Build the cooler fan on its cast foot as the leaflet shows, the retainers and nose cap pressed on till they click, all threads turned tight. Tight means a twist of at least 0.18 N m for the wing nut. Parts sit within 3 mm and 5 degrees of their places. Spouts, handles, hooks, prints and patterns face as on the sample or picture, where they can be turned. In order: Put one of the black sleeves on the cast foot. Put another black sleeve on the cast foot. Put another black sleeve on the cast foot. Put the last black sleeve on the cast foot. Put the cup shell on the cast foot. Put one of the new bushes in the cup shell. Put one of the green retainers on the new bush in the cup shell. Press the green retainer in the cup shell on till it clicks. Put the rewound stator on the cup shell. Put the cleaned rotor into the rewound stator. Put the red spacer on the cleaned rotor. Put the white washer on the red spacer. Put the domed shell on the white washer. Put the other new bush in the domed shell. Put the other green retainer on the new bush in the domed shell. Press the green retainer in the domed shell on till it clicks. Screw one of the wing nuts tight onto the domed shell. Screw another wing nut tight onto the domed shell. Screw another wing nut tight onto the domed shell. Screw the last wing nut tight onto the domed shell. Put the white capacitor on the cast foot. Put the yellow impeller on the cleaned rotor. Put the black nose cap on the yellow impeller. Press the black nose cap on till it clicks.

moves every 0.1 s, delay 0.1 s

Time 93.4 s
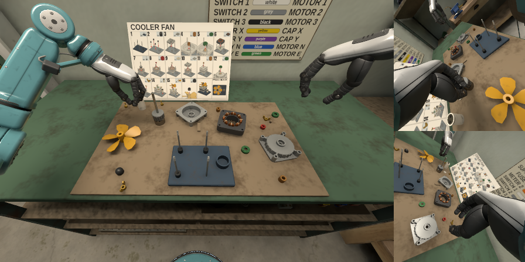C548 R569552327500600500430500571030t515524624i523569625m506569625e625522254 L449570345501600500400501492005t515463624i524445626m506442625e397558292 E500548

L540493464
L541496464
L541496464
L541497464
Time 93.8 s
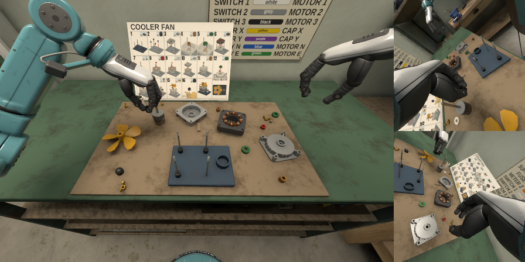C548 R569552327500600500430500571030t515524624i523569625m506569625e625522254 L465567330502600500400502492005t515463624i524445626m506442625e398560293 E500548

L541497464498500500500
L541496464
L541496464
L541496464
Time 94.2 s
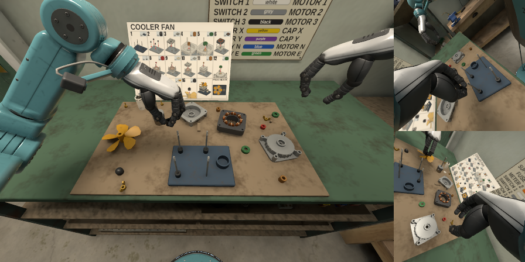C548 R569552327500600500430500571030t515524624i523569625m506569625e625522254 L482565315501600499400501492004t515463624i524445626m506443625e406560297 E500548

L540496464499500499500
L537497466
L533498471
L522503480
